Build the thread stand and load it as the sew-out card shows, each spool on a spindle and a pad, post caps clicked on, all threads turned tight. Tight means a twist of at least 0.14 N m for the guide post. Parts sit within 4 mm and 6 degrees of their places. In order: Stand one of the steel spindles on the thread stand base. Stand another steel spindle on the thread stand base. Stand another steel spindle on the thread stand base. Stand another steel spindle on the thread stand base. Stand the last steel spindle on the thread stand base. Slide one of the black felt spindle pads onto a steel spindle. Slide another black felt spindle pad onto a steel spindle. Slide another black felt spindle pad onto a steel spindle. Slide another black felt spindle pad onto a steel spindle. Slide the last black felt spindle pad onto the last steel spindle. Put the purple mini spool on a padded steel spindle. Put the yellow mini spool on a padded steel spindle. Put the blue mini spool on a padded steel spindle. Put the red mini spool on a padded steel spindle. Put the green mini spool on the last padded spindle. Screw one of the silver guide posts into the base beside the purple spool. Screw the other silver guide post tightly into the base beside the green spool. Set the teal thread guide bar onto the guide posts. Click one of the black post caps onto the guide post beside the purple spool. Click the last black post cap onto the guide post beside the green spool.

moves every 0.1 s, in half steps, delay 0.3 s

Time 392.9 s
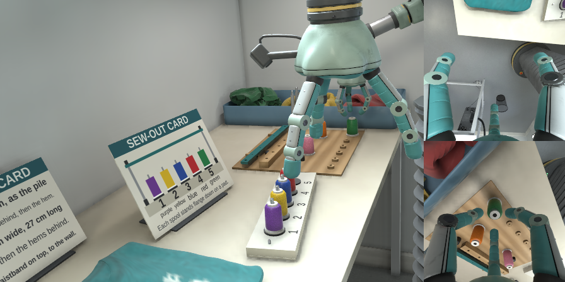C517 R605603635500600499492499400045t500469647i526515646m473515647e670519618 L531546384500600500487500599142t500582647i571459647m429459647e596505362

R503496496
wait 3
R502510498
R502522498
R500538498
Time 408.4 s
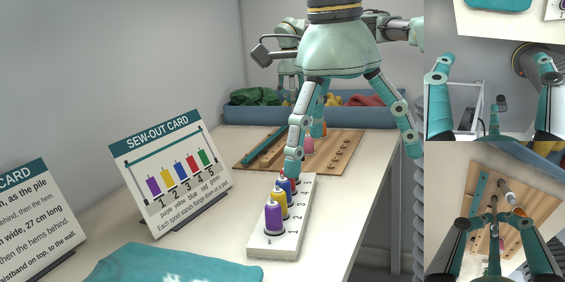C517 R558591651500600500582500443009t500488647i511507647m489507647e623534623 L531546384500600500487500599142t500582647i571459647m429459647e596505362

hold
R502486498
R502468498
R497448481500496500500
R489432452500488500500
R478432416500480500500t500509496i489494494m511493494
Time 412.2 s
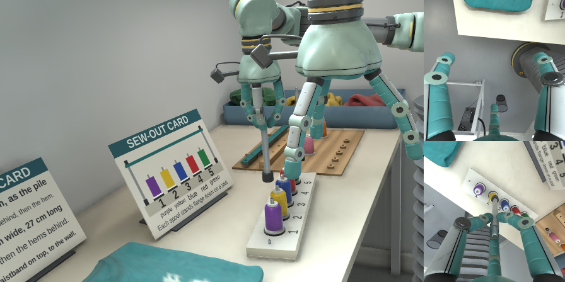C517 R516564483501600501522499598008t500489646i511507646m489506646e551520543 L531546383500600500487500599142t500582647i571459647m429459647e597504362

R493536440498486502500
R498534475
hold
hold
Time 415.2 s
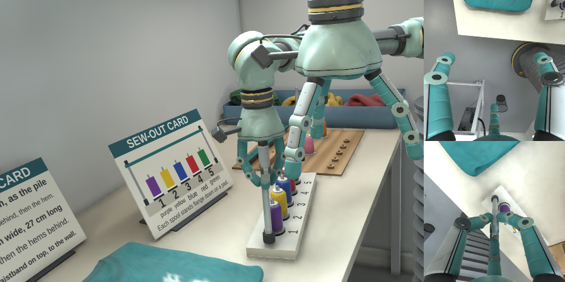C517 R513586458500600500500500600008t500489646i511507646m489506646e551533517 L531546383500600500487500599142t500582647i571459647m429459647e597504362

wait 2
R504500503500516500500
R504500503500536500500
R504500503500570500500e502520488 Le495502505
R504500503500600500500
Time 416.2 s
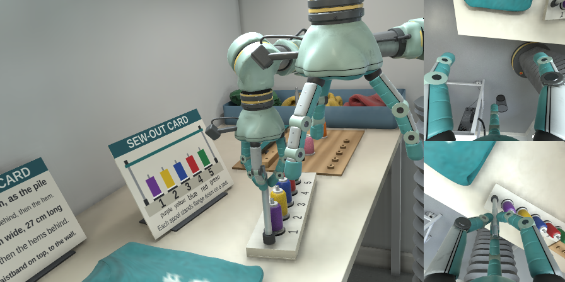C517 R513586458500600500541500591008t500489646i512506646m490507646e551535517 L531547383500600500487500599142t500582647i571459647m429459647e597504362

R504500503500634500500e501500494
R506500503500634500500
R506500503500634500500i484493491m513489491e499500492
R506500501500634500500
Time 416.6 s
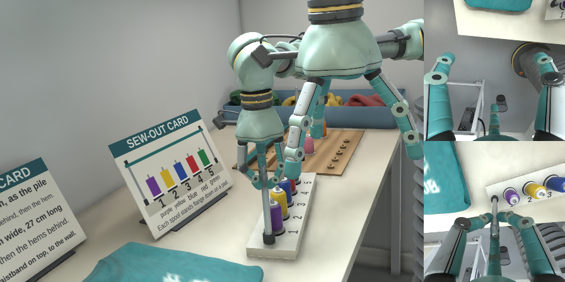C517 R513586458500600500593500536008t500489646i512506646m490507646e551537517 L531546383500600500487500599142t500582647i571459647m429459647e597504362

R506500501498634500500e499498494
R506500501498634500500
R506500501498632500500e501502496
R504500501500632498500e503498492
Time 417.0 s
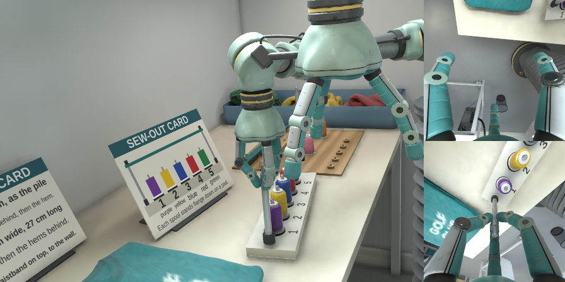C517 R513586458500600500591500459008t500489646i512506646m490506646e551537517 L531546383500600500487500599142t500582647i571459647m429459647e597504362

R504500501500632498500
R504500501500634500500i485494492e501502490
R506500501500634500500
R504500501498634500500e501500496
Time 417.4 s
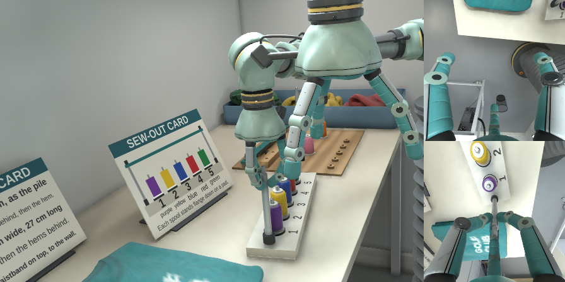C517 R513586458500600500536500407008t500488647i511506646m489506646e551537518 L531546383500600500487500599142t500582647i571459647m429459647e597504362

R504500499498634500500
R504500499500626500500
R504500499500590500500
hold
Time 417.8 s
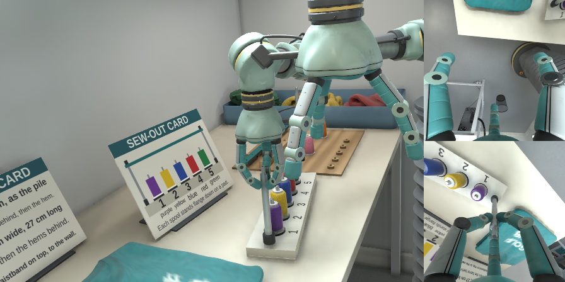C517 R513586458499600500459500409008t500488647i511506646m489506646e551537517 L531546383500600500487500599142t500582647i571459647m429459647e597504362

hold
hold
hold
R502498502500500500500
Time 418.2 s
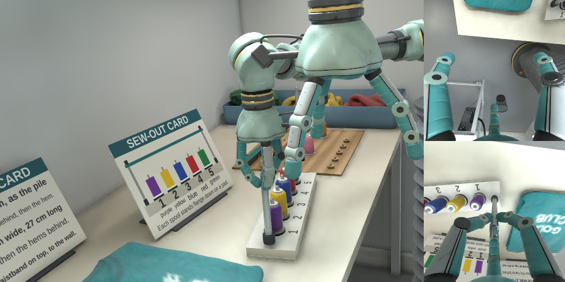C517 R513586458500600500422500438008t500488647i511506646m489506646e551538517 L531546383500600500487500599142t500582647i571459647m429459647e597504362

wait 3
R504498501498484500500t500510495i487495493m512492493
R504500499498462500500t500504498i494498497m505496497
R504500499500426500500t500499500i501500500m499500500
R504500499500396502500t500498500i502501500m499501500
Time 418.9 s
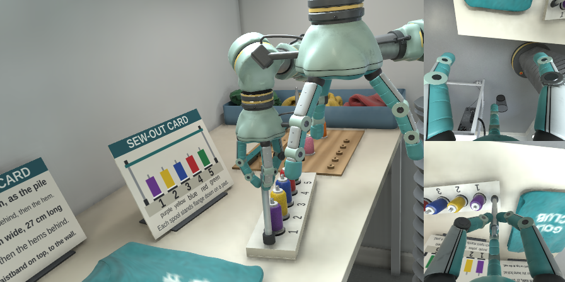C517 R513586458500600501421500439008t500488647i511506646m489506646e551538517 L531546383500600500487500599142t500582647i571459647m429459647e597504362

R504500501500374500500t500497500i503501500m499502500
R502498502498366500500i503501500
R502498502500364500500i501500500
R501496504498364500500
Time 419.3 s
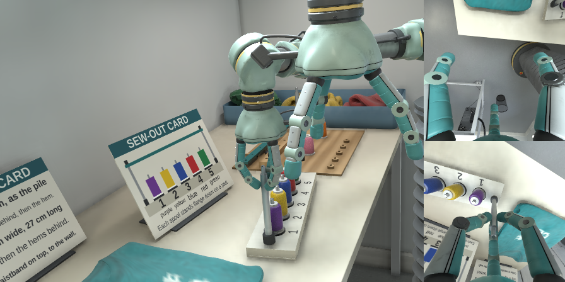C517 R513586458499600500454500411013t500486647i512507646m486506647e551536517 L531546383500600500487500599142t500582647i571459647m429459647e597504362

R504496503500364500500
R501496504500364500500t500501499
R502496502500364500500
R502498502498364500500
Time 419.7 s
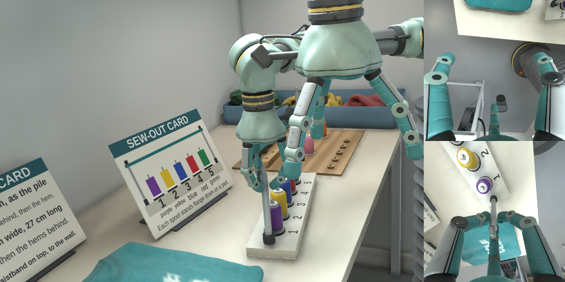C517 R513587458500600500532500405015t500484647i514507646m486507647e551533518 L531546383500600500487500599142t500582647i571459647m429459647e597504362

R502496502498364500500e501494492
R504498503500364500500
R504498503500364500500
R504498503500364500500
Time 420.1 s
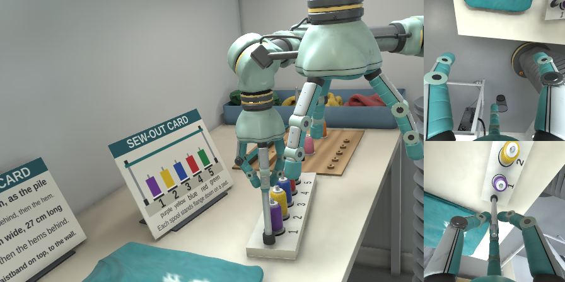C517 R513586458500600500590499457015t500484646i513507646m486507647e551529518 L531546383500600500487500599142t500582647i571459647m429459647e597504362

R502496502498364500500
R502496502498364500500
R502498502498364500500
R504498503500364500500
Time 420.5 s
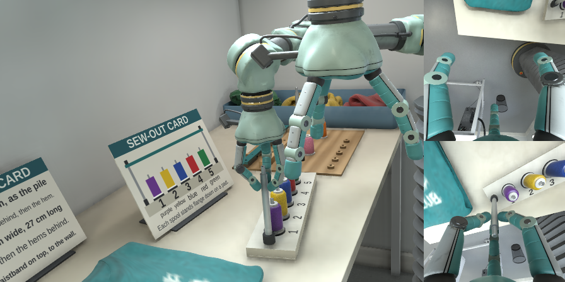C517 R513587458501600500594499535015t500484646i514508646m486507647e551527517 L531546383500600500487500599142t500582647i571459647m429459647e597504362

R504496503500364502500
R504496503500364502500
R504498503500364500500
R504498503500364500500
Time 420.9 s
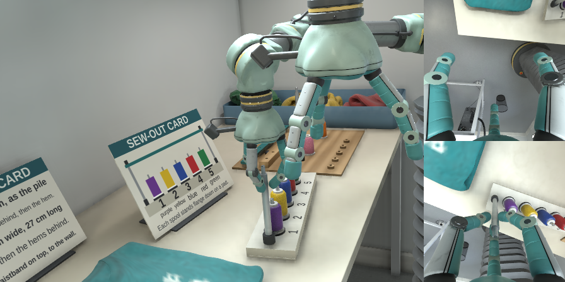C517 R513587458501600501540499592015t500484646i514508646m486507647e551524517 L531546383500600500487500599142t500582647i571459647m429459647e597504362

R504498503500362500500
R504496503500362500500e501502492
R502496502500364500500
R502496502500364498500
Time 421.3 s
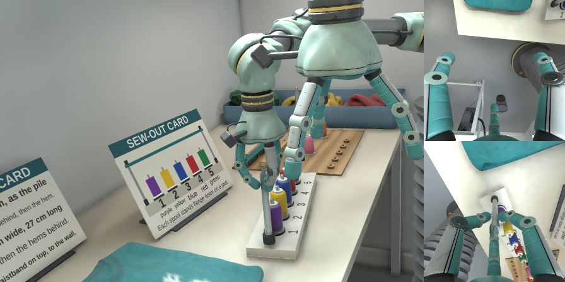C517 R513586458500600501461499592015t500484646i514508646m486507647e552522516 L531546383500600500487500599142t500582647i571459647m429459647e597504362

R502496502500364500500
R504498503500370500500
R504498503500408500500m501500499
hold
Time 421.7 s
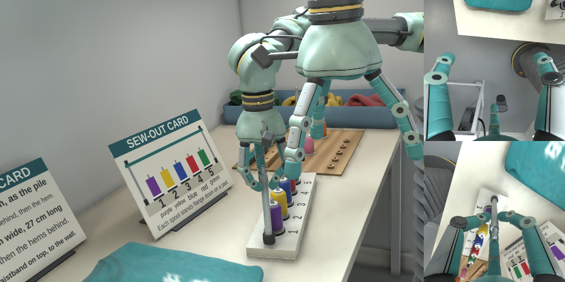C517 R513586458500600501407499536015t500484646i514507646m486507647e552521516 L531546383500600500487500599142t500582647i571459647m429459647e597504362

hold
hold
hold
R503498505500504500500t500503500i497499500m500501500
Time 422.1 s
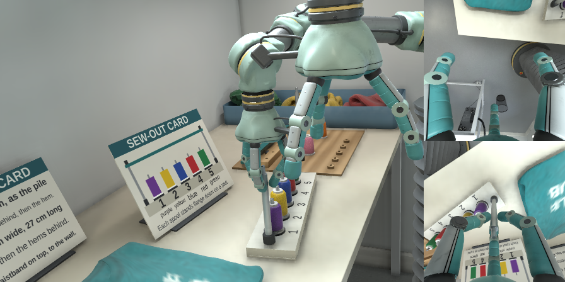C517 R513586457499600501401499487015t500484646i514507646m486507646e552519516 L531546383500600500487500599142t500582647i571459647m429459647e597504362

R503498505500508500500t500504500
R504498503498518500500i497498500
R504498503498532500500t500499500i496498500
R502498502500564500500
R502498502500598500500t500503499i498499499m503498499
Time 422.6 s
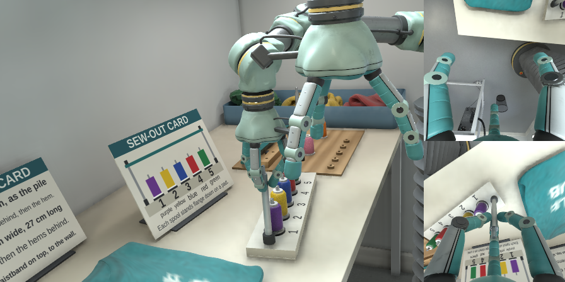C517 R513586458499600501401500488013t500487646i512507646m486508646e552519516 L531546383500600500487500599142t500582647i571459647m429459647e597504362

R504498503500620500500t500507498i494497496m507496497
R503498505500630500500t500508497i491496494m510494495
R503498505500632500500t500508496i489496494m510492494
R503498505500634500500t500508496i487495493m510491494
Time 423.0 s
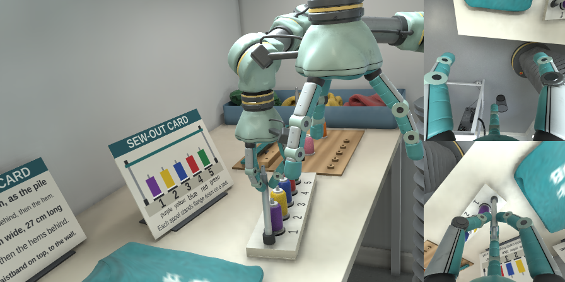C517 R513586457500600501402500520012t500486646i510505647m486509646e552520516 L531546383500600500487500599142t500582647i571459647m429459647e597504362

R504496503500634500500t500509495i485495492m511490493e499520496
R504496503500634500500
R506496503500632500500t500510495m511489493
R506496503500632500500t500509495i484496491
